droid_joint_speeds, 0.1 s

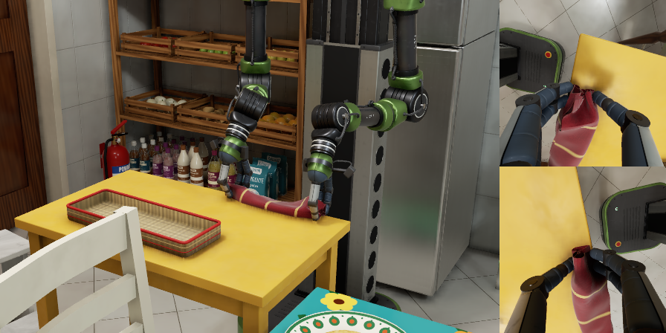R joints -31 -12 113 -24 -69 -141, 410 -75 17, 0 0 -100, -99 11 0, 20, tips 0 -16 145, 12 19 148, -12 23 147. L joints -12 -18 118 -15 -62 -156, 406 179 17, 0 0 -100, 98 17 0, 30, tips 0 22 146, 12 -23 147, -12 -26 147. Torso joints 646. Base. Camera 1774 865 666, -79 -52 -33, -55 84 0

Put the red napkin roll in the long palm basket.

[0.00, 0.00, 0.00, 0.00, 0.00, 0.00, 0.98, 0.000, 0.013, 0.002, 0.000, 0.000, 0.000, 0.000, 0.000, 0.000, 0.03, 0.02, -0.01, 0.02, 0.00, -0.03, 0.82, 0.000, -0.017, 0.000, 0.000, 0.000, 0.000, 0.000, 0.000, 0.000, 0.000, 0.000, 0.000, 0.00]
